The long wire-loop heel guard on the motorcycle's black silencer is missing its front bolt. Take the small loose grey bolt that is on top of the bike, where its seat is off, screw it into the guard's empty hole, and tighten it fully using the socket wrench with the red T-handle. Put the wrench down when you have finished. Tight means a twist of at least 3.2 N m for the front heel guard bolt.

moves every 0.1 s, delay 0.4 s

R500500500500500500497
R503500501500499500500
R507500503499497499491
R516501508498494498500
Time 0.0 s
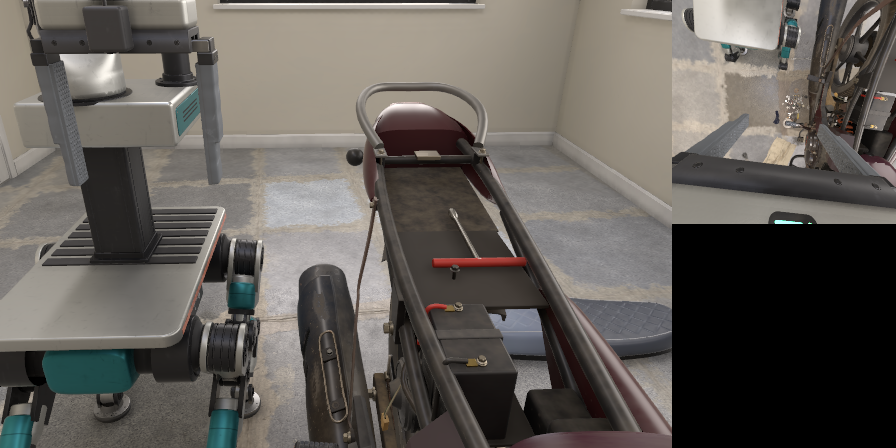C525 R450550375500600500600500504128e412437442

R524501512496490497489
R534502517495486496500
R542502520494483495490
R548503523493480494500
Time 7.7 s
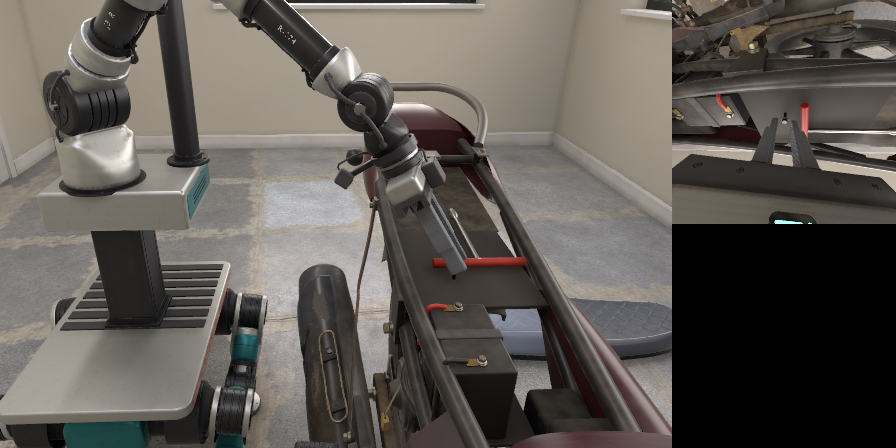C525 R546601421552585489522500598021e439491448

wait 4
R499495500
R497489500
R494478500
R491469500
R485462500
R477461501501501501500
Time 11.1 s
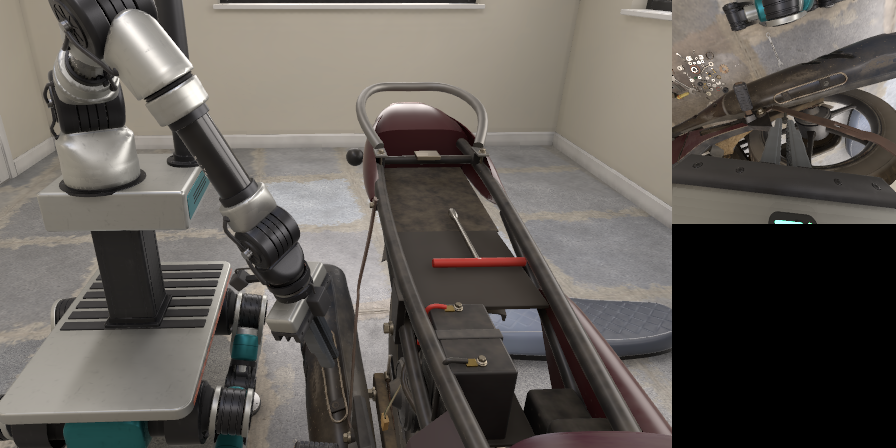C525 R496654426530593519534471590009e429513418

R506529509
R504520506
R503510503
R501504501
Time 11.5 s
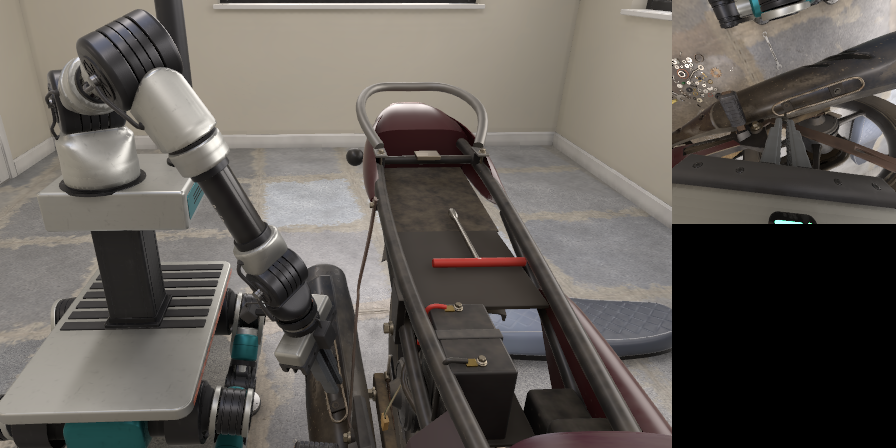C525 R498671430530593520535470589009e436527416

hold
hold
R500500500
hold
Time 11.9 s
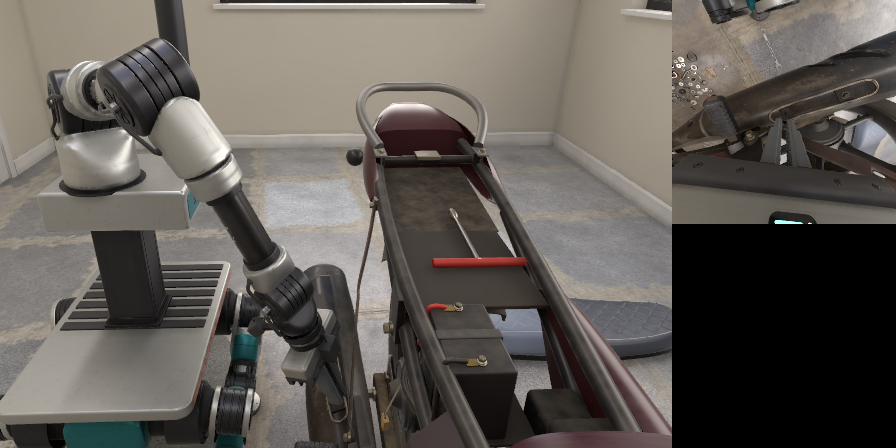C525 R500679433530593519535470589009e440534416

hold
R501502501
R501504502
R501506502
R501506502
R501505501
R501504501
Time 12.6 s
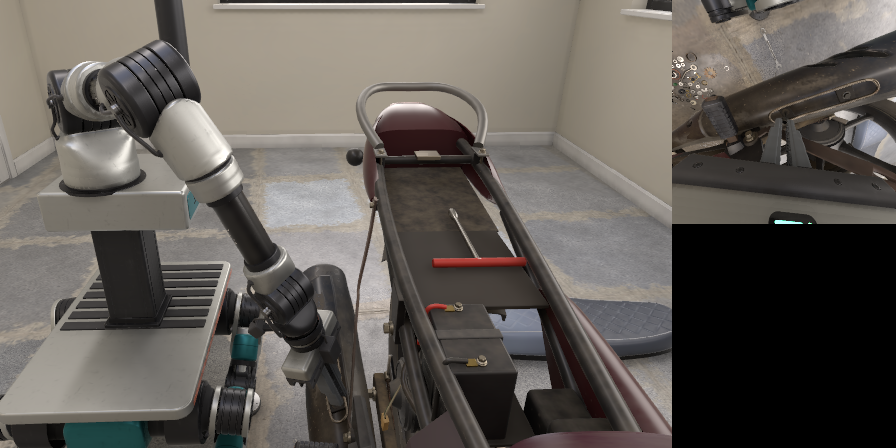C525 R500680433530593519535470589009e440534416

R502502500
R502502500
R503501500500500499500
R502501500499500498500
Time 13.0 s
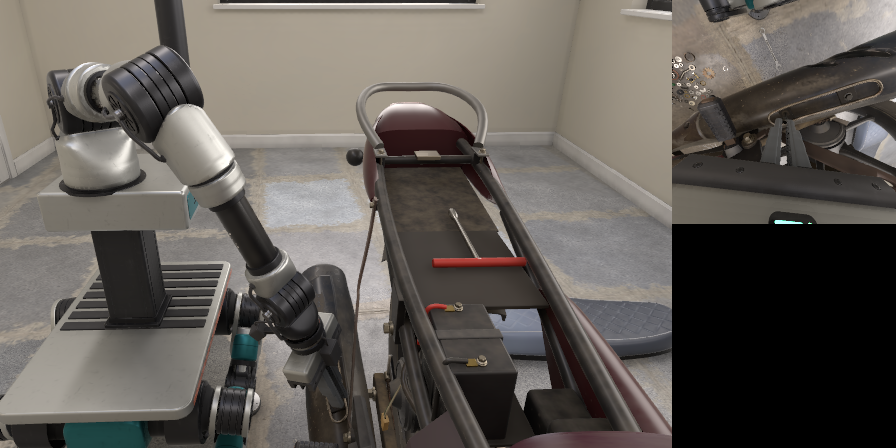C525 R501682433530593519535470589009e441536416

R500500500497502493500
R499499500495504489500
R497499500494505485500
R497498500494505484500
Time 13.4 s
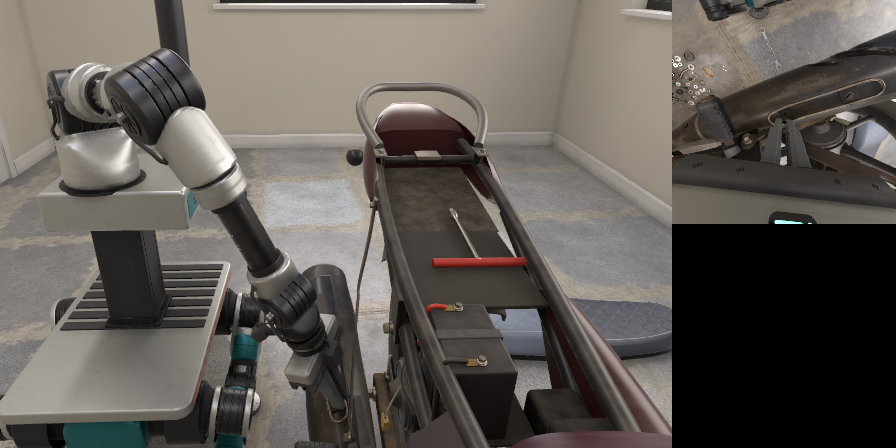C525 R501682433530593519535470589009e441537417

R497498500495505485500
R497498501495505486500
R498500501496503490500
R498501501497502493500
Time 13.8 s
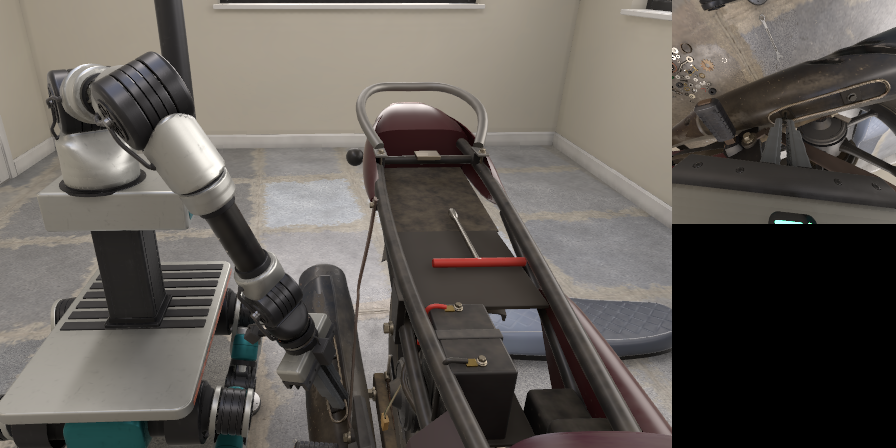C525 R501682434540591514535471589009e437538413

hold
R499501501
hold
hold
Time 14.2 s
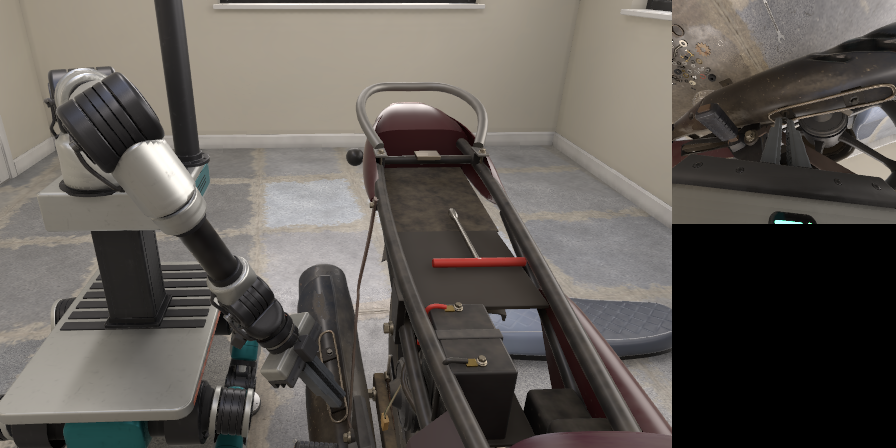C525 R500682434555583506535470589009e429544407

hold
hold
hold
hold
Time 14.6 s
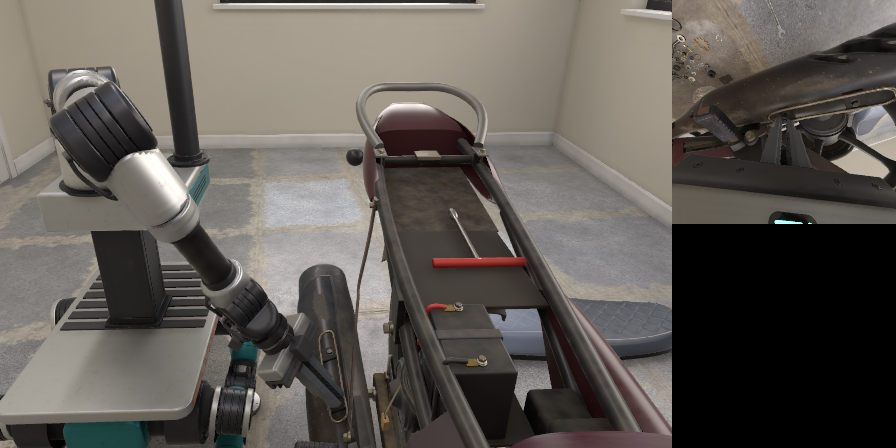C525 R500682434558582505535471589009e427546406

R500502500
R500503501
R500504501
R500503501500501501500
R500502500501505502500
R500501500501510504500
R500502499502514504500
R500502499502515505500
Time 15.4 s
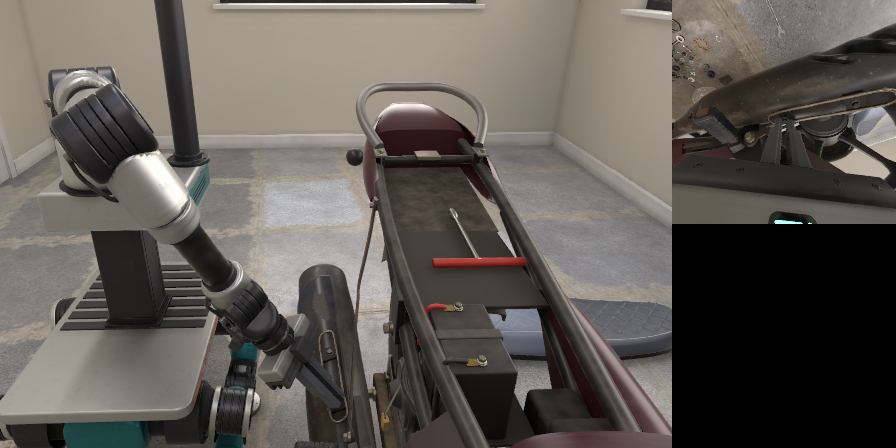C525 R500683434558582505535470589009e427546406

R500502499502515504500
R500502499502515505500
R499502499502516504500
R499502500502515504500
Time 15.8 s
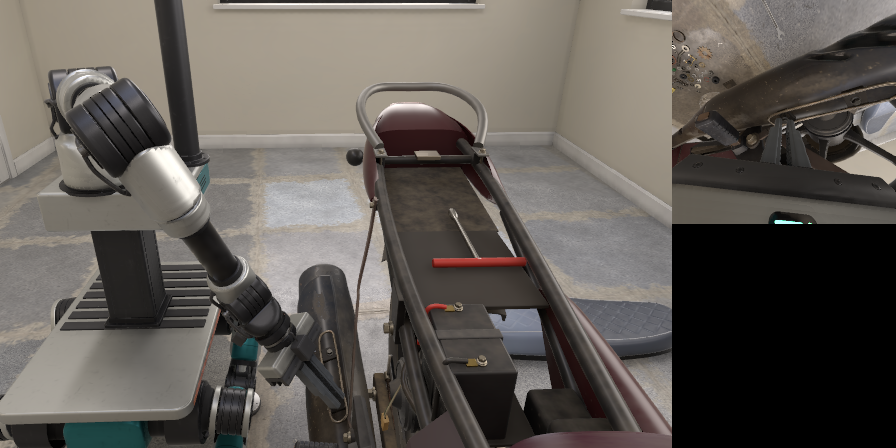C525 R500683434555583500544471585009e432544409

R500501500501511503500
R500501500
hold
hold
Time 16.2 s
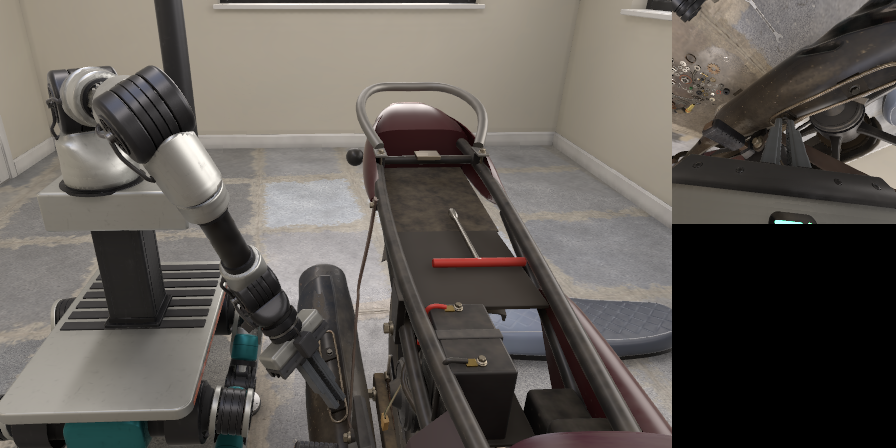C525 R499683434550586492560472575009e439541414

hold
R500500500
R500498499
hold
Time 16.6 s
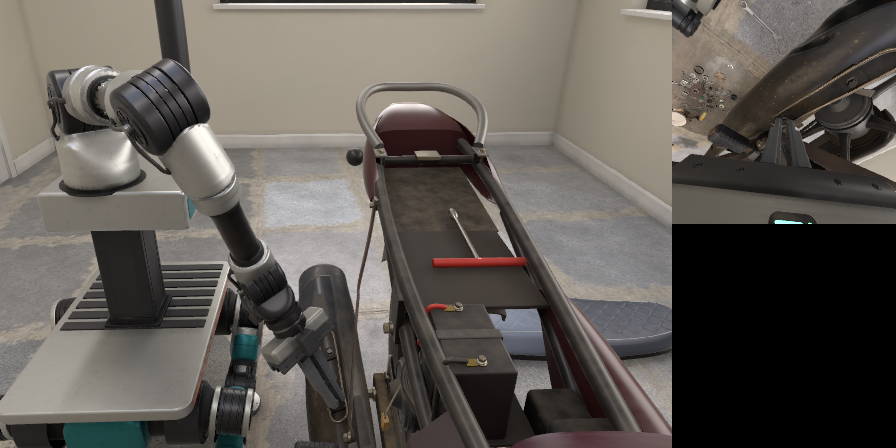C525 R499683434547588488567473569009e442540417

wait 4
R500499499
R500499500500500499511
hold
R499500501
hold
hold
R499497499
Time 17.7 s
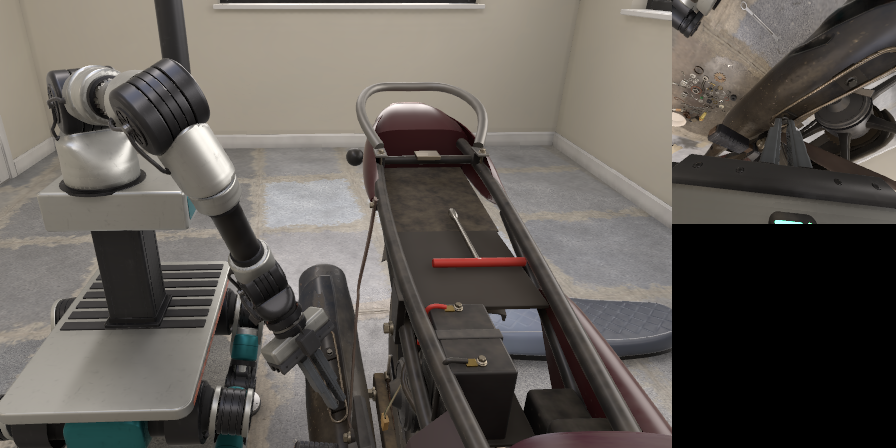C525 R499683434547588488567473569020e442540417

R499492498e497493499
R497484496e495484499
R496477495500499501500e493476500
R494470493499497502500e492466503
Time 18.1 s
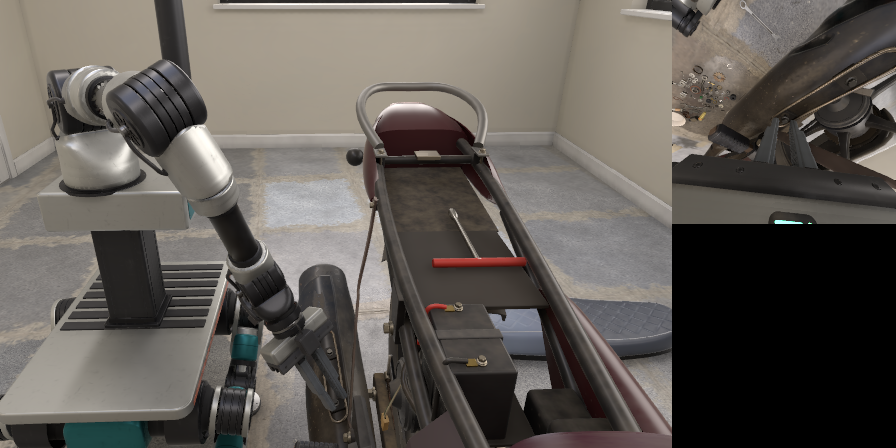C525 R499683434547587489567473569020e441540416

R493466492498493504503
R493466491497488505500
R492467491496484507500
R492469491495481508500
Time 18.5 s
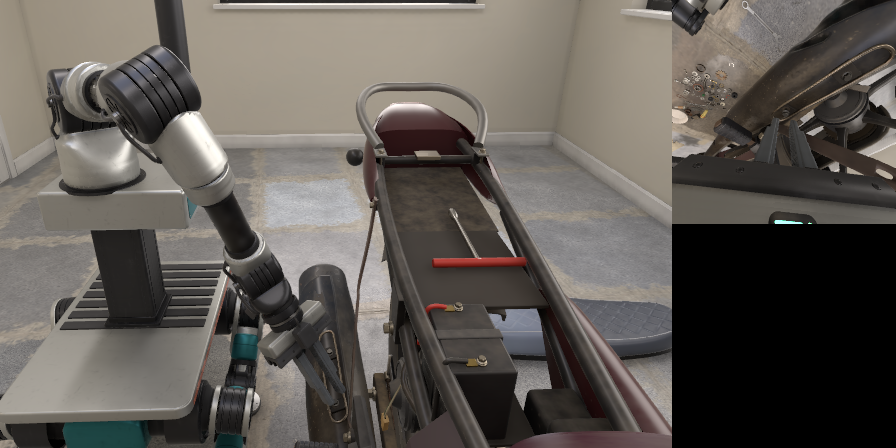C525 R498678432547588489567473569020e440536416

R491469491494480509504
R492469491494479510500
R491469490494479510500
R491468490495480510500
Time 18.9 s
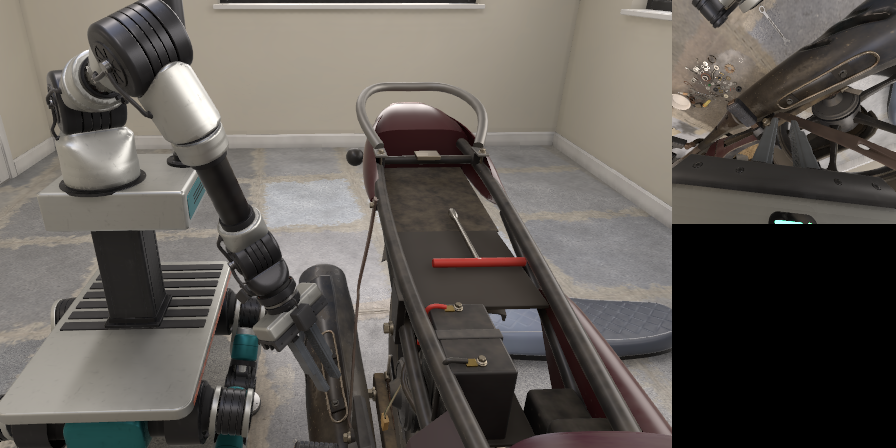C525 R496666430543590492558480579023e438522419

R491467491495480509503
R492464494495483508500
R492458498496486507500
R492450503497490505500
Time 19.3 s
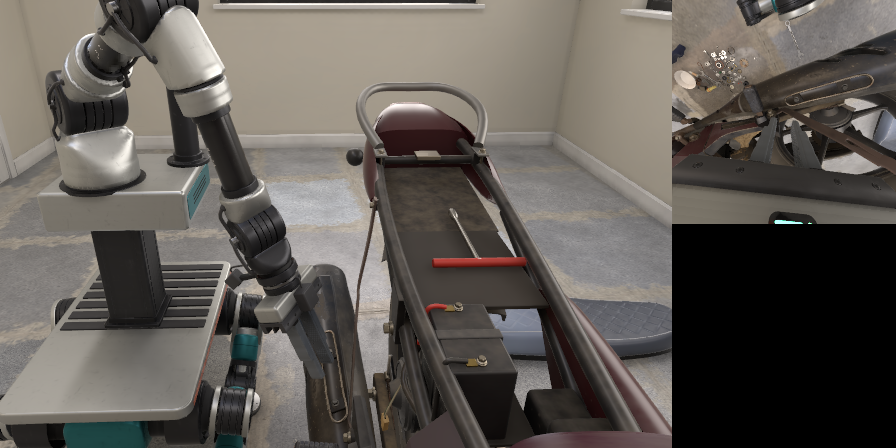C525 R493656426535594495538491592027e439508429

R492443508
R492438512
R492436514500499501500
R492434515
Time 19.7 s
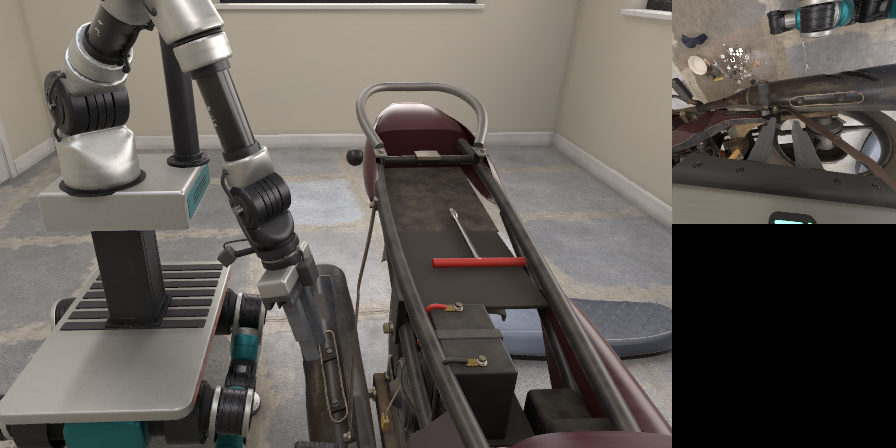C525 R490643425527596496520499598030e437496439

R492434516
R493434515
R494435514500500500500
R501441512500499499500
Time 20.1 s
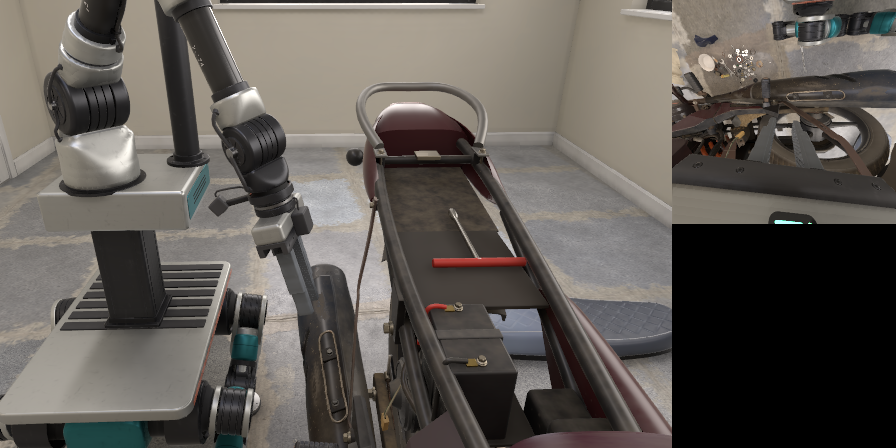C525 R487622428526596495516500599030e428481451

R512449510500498496500
R529463505500497493500
R544476500500496490500
R558487496500494487500
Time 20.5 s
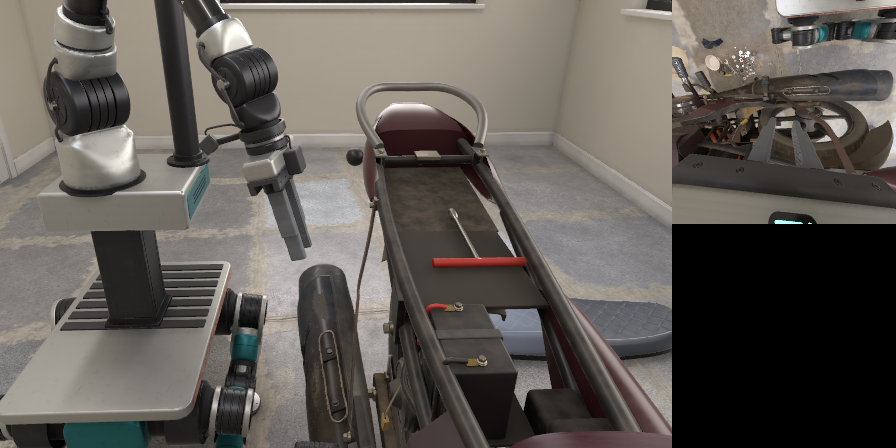C525 R485600433526596495516501599030e414469465

R567494493499493485500
R571497492499493483500
R573499492498493483500e527518468
R571499492499493483500e526521465
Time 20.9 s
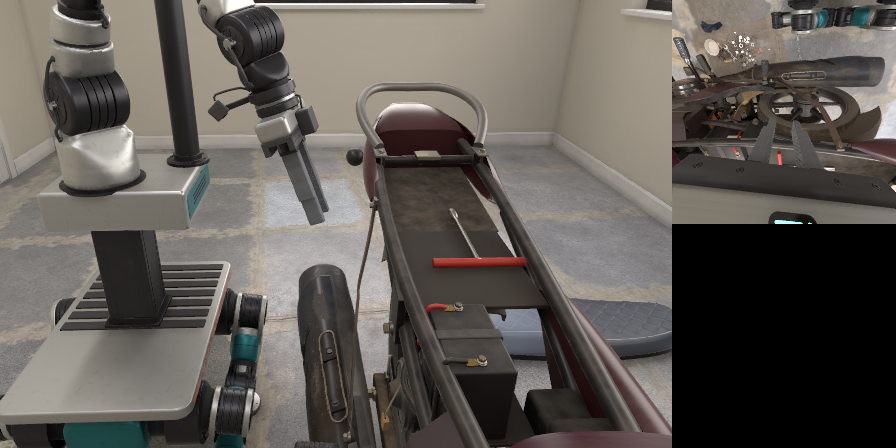C525 R495587435534594496513500599030e407466470

R569501492498493484500
R562507493499494486500
R554513495499496489500
R542519497
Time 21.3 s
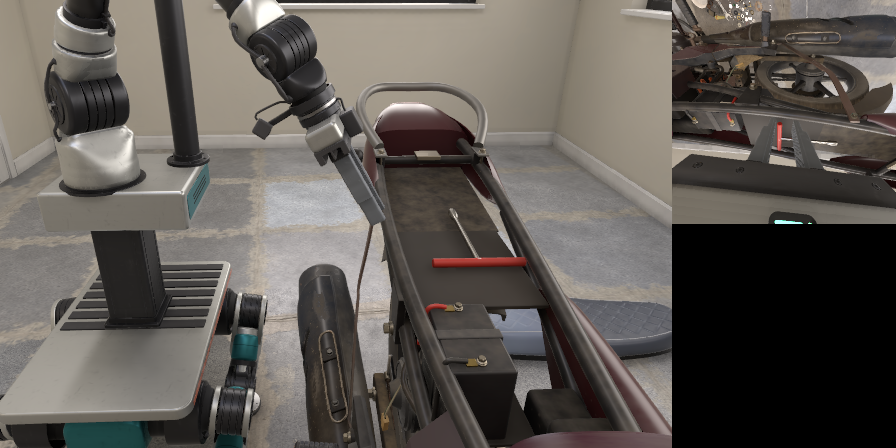C525 R518586433551586499504499600030e416471461

R532522499499499496500
R521520500
R513515499
R506508500500500499500
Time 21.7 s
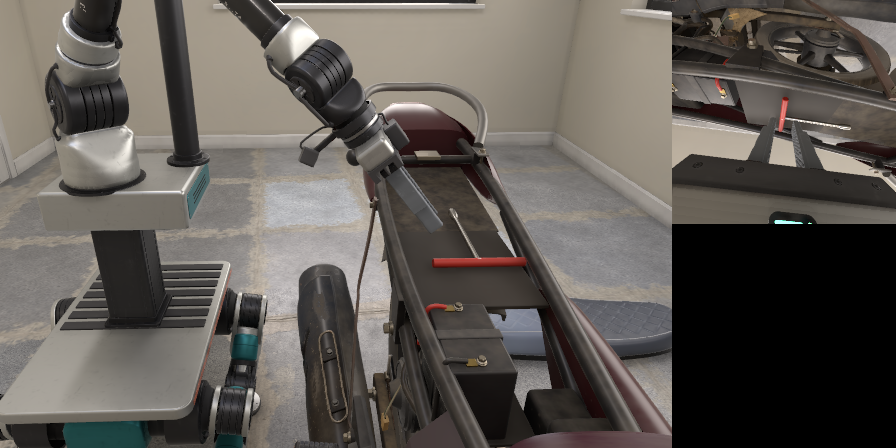C525 R538589431562578502497500600030e425480450

R503504500
hold
hold
hold
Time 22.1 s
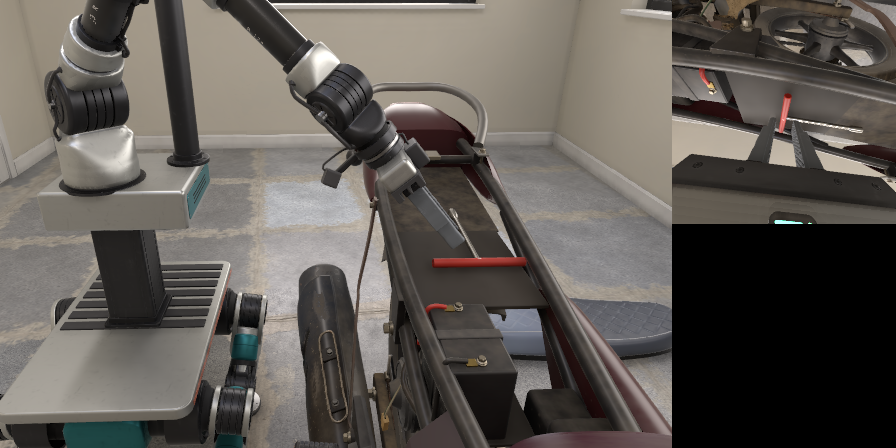C525 R546595431564577502497501600030e432486445

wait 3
R501503500
R503506500
R507512500
R510516500
R512519500
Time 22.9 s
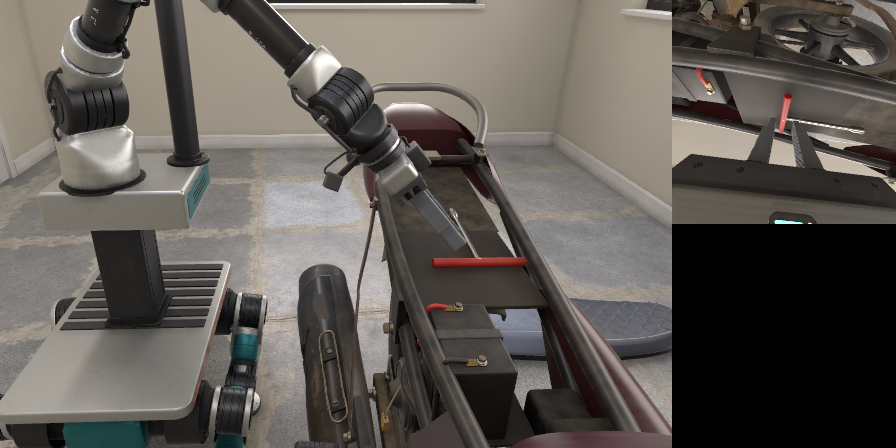C525 R546595431564577502497500600030e432487445

R512520500
R510517500
R508512500
R504507501
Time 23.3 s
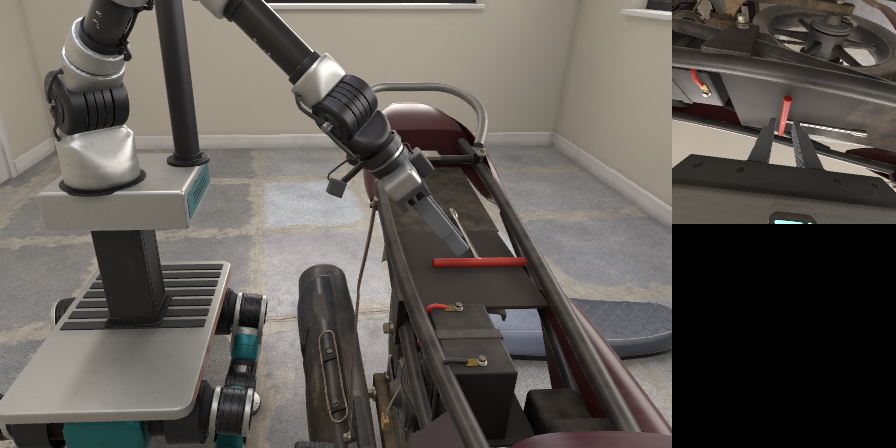C525 R548599431564577502496500600030e435490444

hold
hold
hold
R500500499500500500470
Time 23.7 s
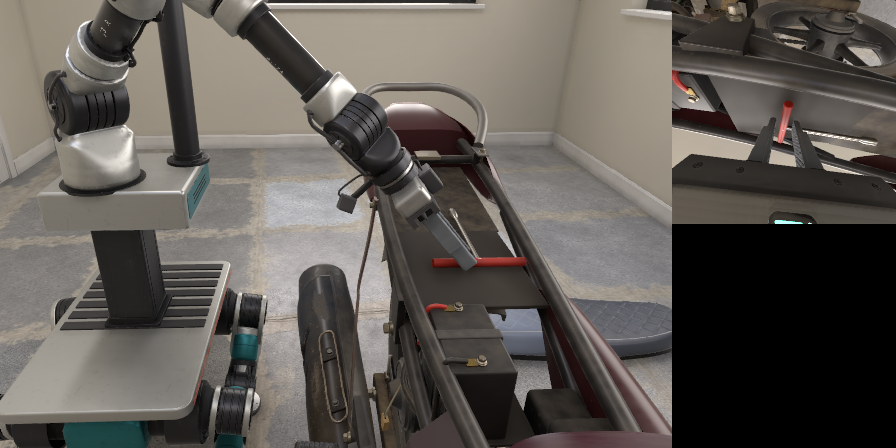C525 R551605431564577502496500600030e439494442

hold
hold
hold
hold
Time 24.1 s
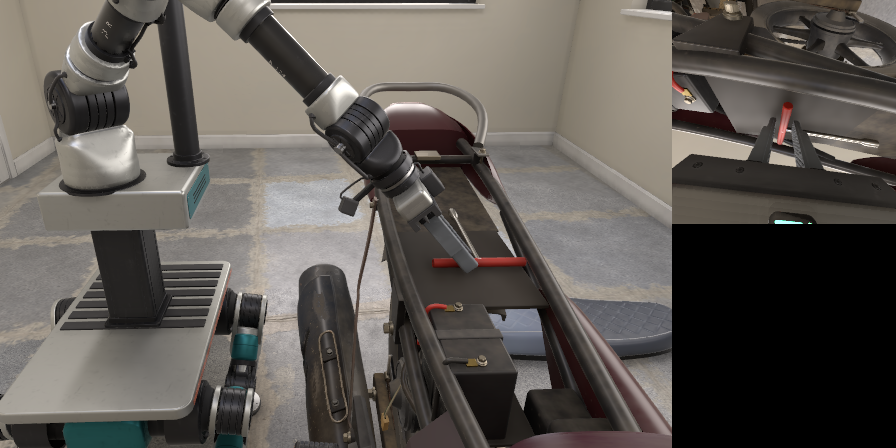C525 R552605431564577502497500600030e439495442

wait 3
Re497503493
hold
Re494505488
hold
Re494505488
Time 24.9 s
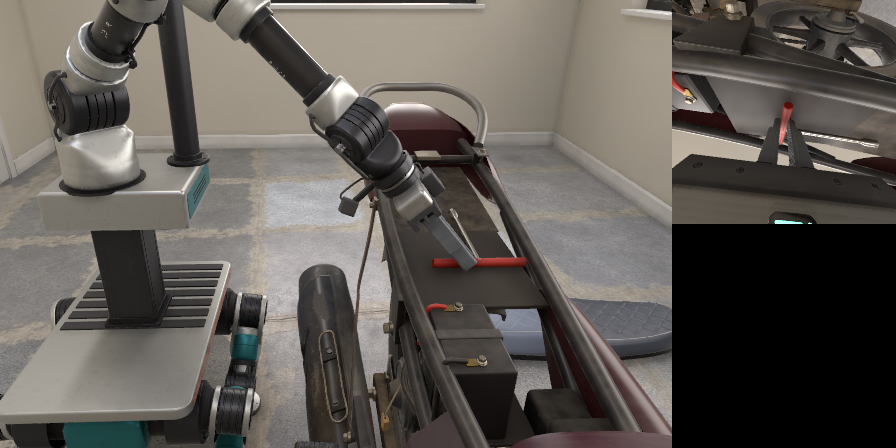C525 R552605431564577502496500600014e439495442

hold
Re495505488
hold
Re494507487
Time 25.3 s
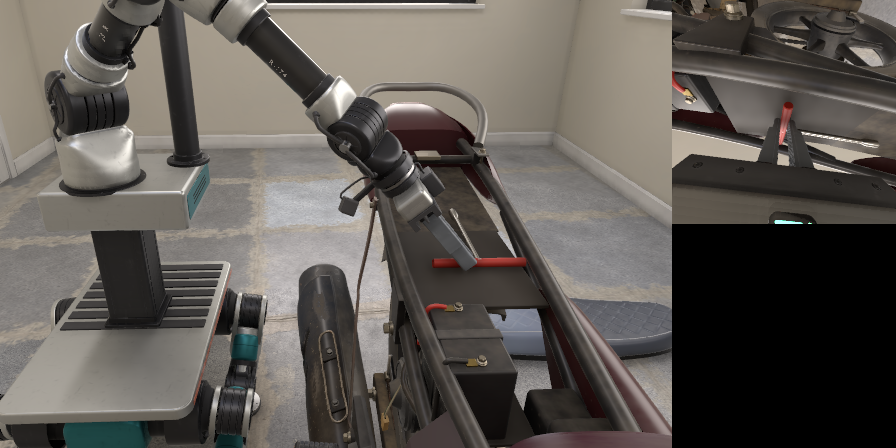C525 R552605431564577502497501600014e438496439

hold
Re493508486
Re493509485
R499499500
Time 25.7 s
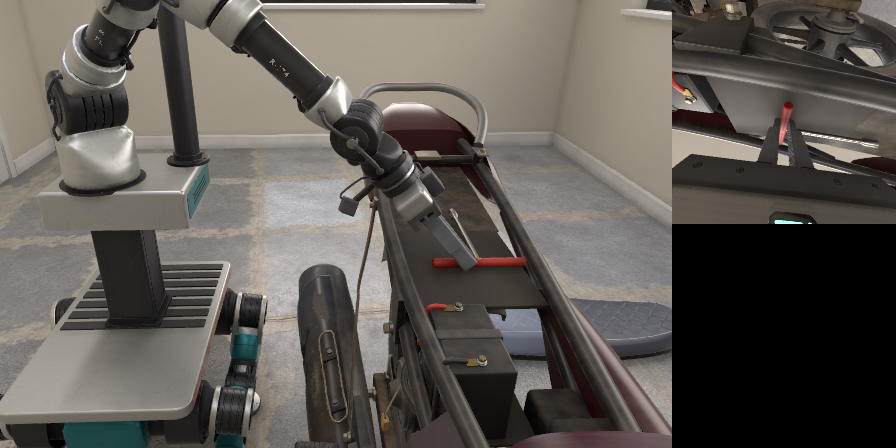C525 R552605431564577502496500600014e436497436

R495498500e491503489
R489497500e489496494
R483496500e486491497
R481494500e485489499
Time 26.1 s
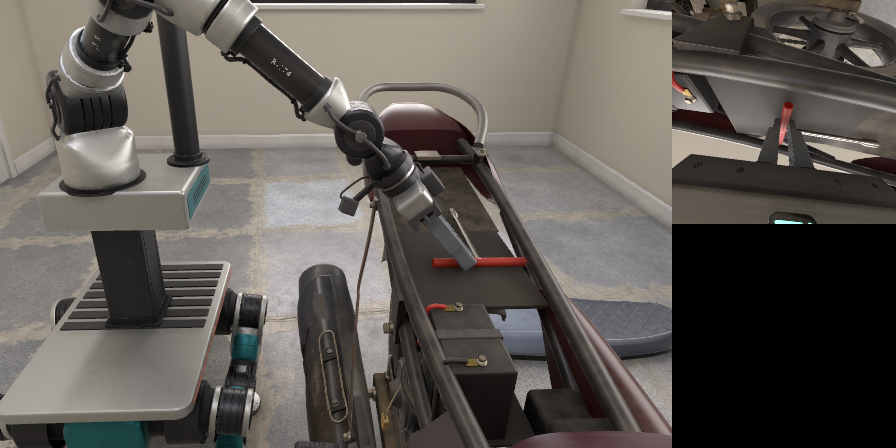C525 R552605431564577502497500600014e435500432

R486491500e486490499
R492485500e487492498
R497474500e485492496
R497464500501500499500e480490496
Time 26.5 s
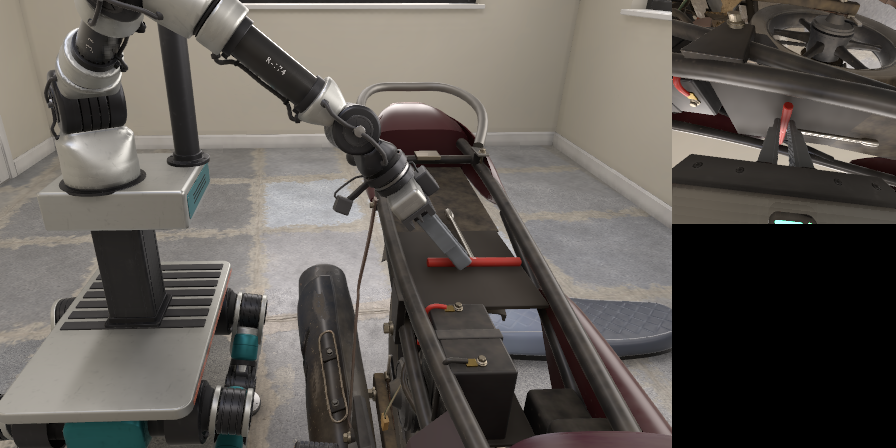C525 R549605431564577502497501600014e431499429

R494457497500500498500
R488457495500500496500
R479465489499499493500
R469476483498499489500
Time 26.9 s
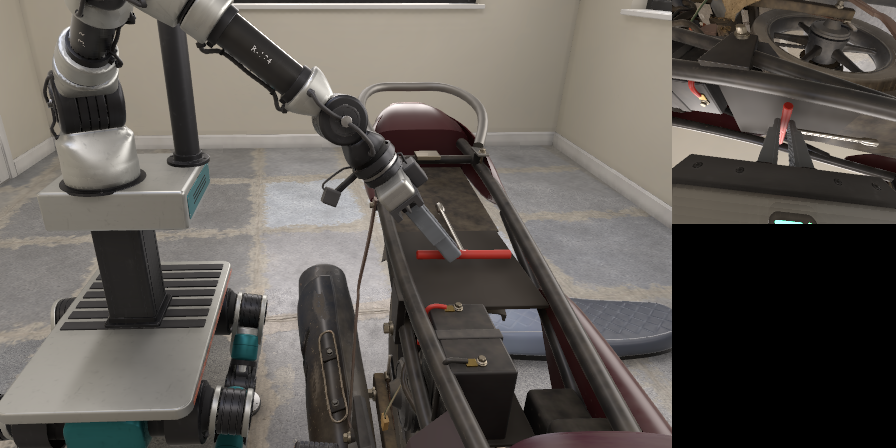C525 R545600431564577502497501600014e427496429

R457488475496499484500
R450497472495500481500
R445505470494500480500
R446511471494500480500
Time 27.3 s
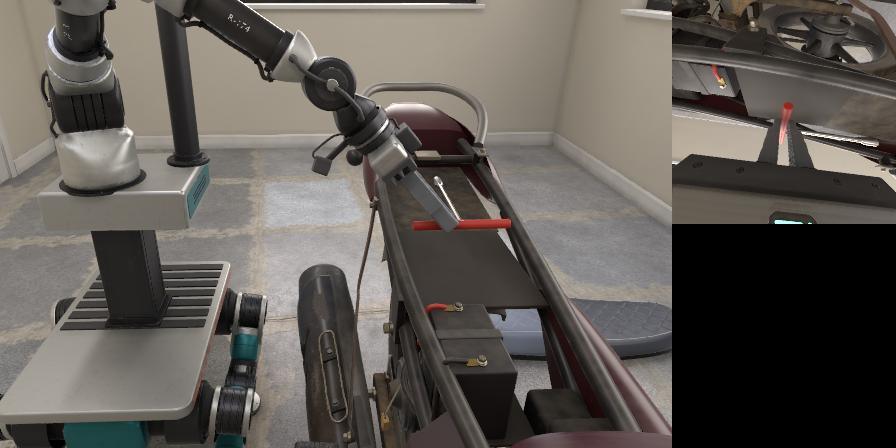C525 R542587429567574501497501600014e417490429

R449519472492499480500
R454527473489499481500
R459536475487499481500
R462542477486499482500
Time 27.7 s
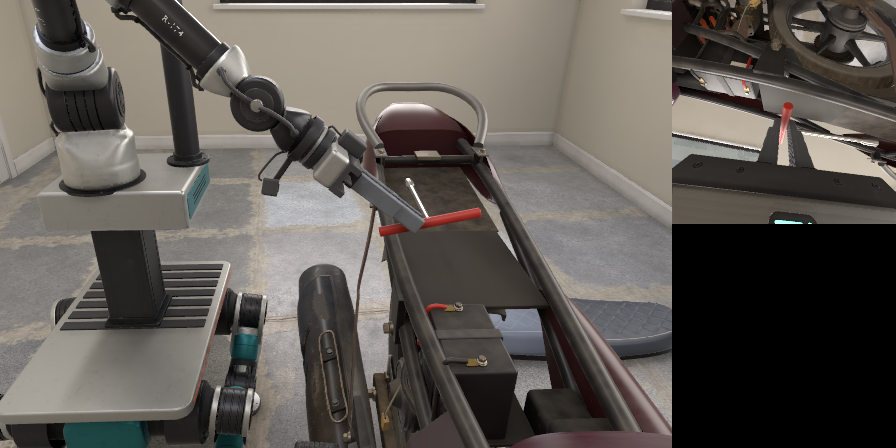C525 R526584420580559498497507600014e404483431

R464547477485499482500
R465548477485499482500
R468549477485499482500
R470550476486499482500
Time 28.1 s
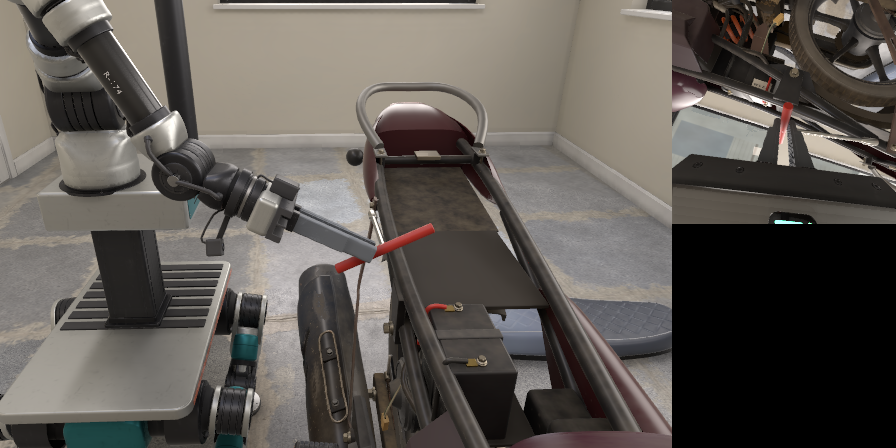C525 R510592411592539494498519598014e400489423

R473552475486499483500
R474554475486499484500
R475554475486499484500
R477554477487499485500
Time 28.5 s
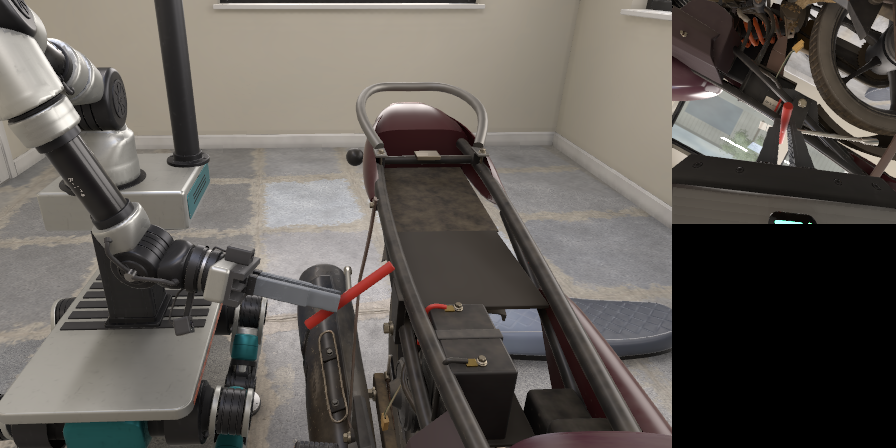C525 R499608403598518491502536593014e396514405

R482553481489499487500
R488550488491500490500e505573508
R495547497494500493500
R502544504
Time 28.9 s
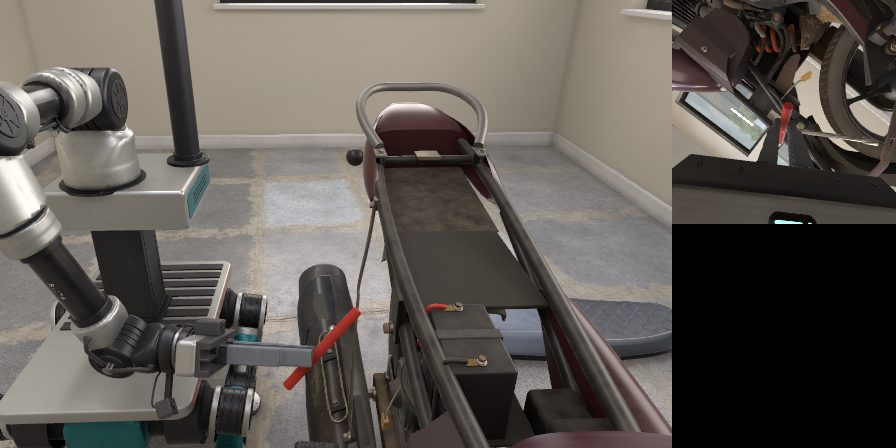C525 R490626394600497491509550586014e391545396

R506539507
R507533508500501500500
R506524506
R504516505
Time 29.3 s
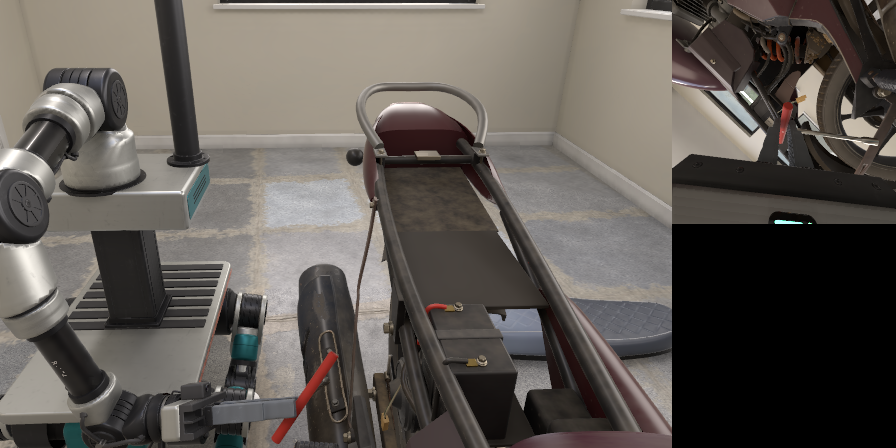C525 R485644389598482494515558580014e391572398

R502508502
R501503501
hold
hold
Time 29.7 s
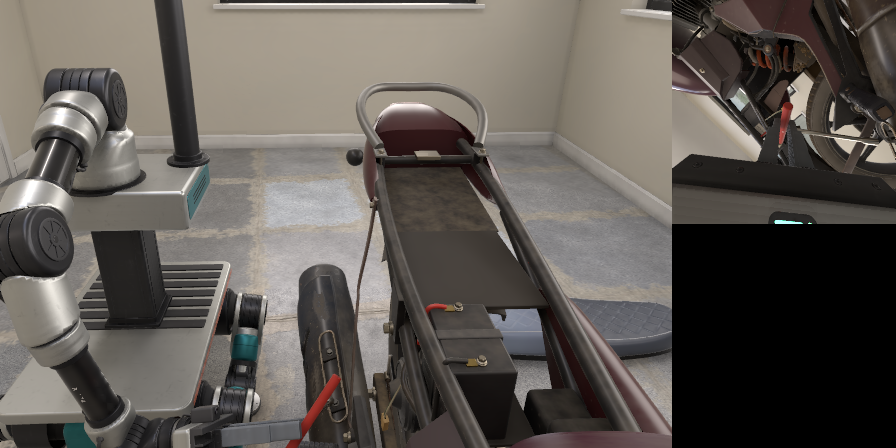C525 R487656392598481494516559579014e394585402

hold
hold
hold
hold
R500500503499500499500
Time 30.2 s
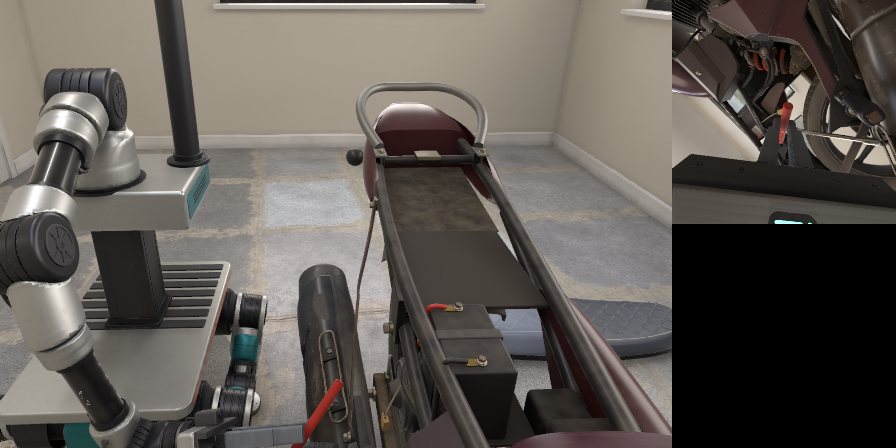C525 R487658392598481494516559579014e395586403

R500501505
R500502507
R500503506500500499500
R501502505
hold
R501499503
hold
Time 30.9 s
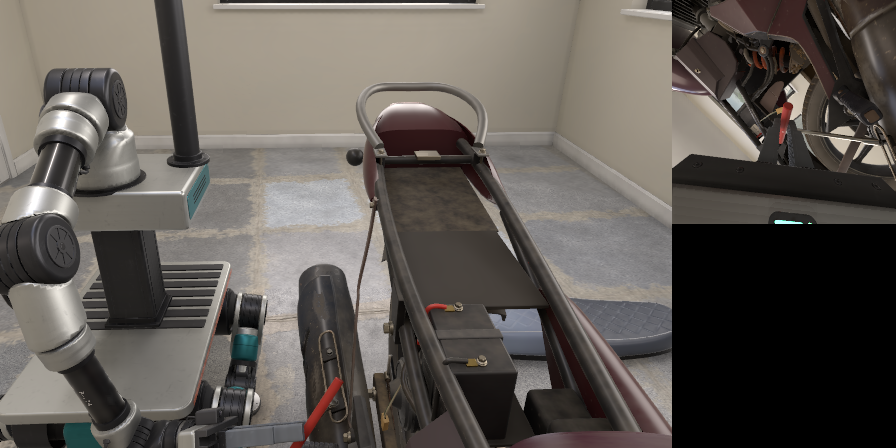C525 R487658394598480494517559579014e395587403

R500499503
hold
R500500503
R501499504500499500500
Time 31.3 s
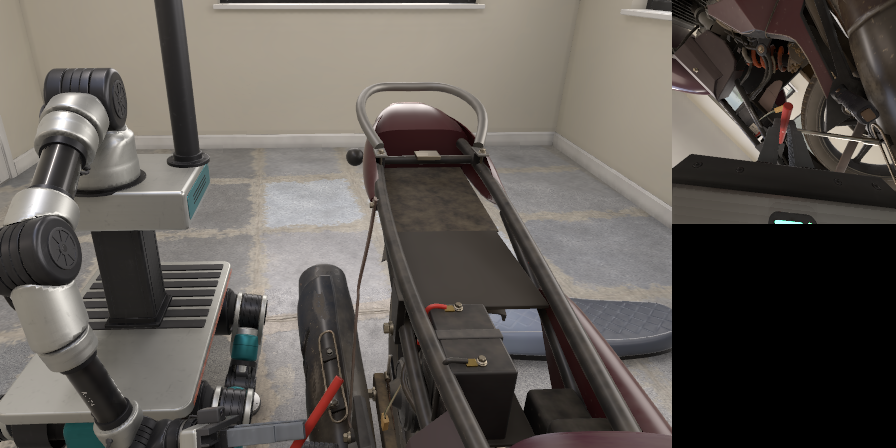C525 R488658395598480494517559579014e395588403

R502492511494499501500
R502483518487500502500
R503476524481500503500
R503475527479500503500
